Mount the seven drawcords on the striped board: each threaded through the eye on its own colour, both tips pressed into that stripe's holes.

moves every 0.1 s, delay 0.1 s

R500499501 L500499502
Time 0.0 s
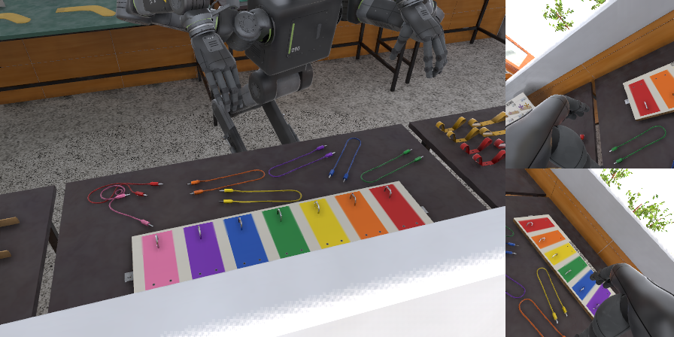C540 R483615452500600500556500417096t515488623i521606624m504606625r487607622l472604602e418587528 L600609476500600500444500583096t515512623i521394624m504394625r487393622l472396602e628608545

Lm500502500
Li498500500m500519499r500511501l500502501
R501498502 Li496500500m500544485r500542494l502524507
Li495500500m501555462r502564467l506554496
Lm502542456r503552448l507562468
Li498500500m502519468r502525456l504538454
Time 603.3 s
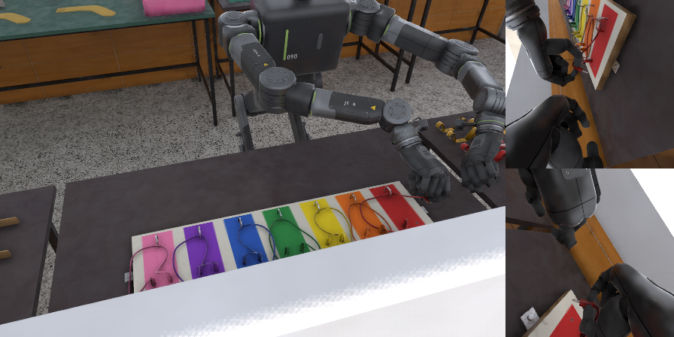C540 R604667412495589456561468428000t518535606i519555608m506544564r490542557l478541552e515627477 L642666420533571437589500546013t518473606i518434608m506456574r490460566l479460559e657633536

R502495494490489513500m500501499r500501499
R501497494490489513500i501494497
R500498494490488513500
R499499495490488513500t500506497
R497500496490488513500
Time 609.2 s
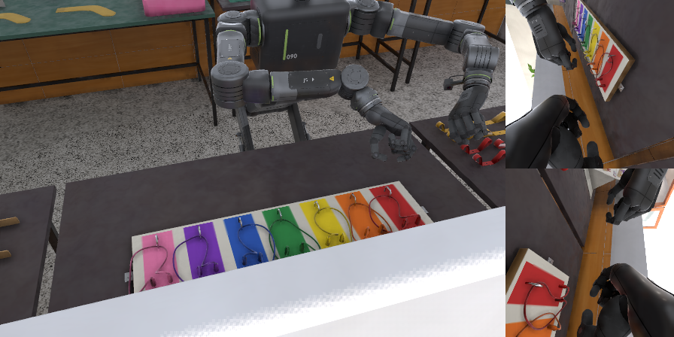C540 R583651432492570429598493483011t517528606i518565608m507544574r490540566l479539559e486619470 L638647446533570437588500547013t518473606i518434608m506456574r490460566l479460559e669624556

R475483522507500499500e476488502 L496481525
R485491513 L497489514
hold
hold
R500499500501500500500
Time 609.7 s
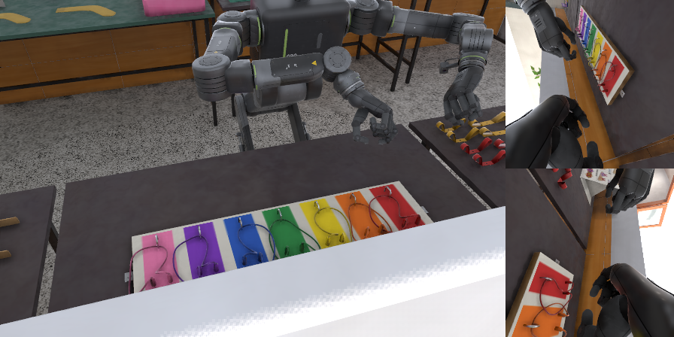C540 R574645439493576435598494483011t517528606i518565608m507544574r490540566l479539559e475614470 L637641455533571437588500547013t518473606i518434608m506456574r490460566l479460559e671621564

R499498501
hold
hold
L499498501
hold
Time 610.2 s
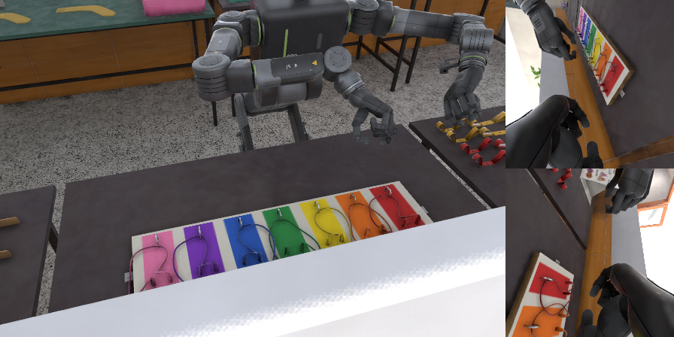C540 R574645439494576436598494483011t517528606i518565608m507544574r490540566l479539559e475614470 L637641455533571437589500546013t518473606i518434608m506456574r490460566l479460559e671621564

hold
hold
hold
hold
hold
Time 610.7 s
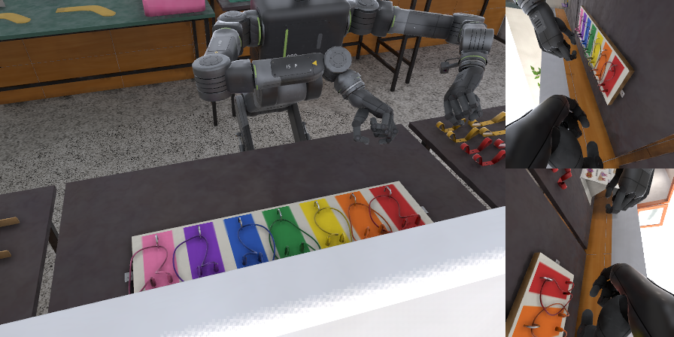C540 R574645439493576436598494483011t517528606i518565608m507544574r490540566l479539559e475614470 L637640455533571437589500546013t518473606i518434608m506456574r490460566l479460559e671621564

done
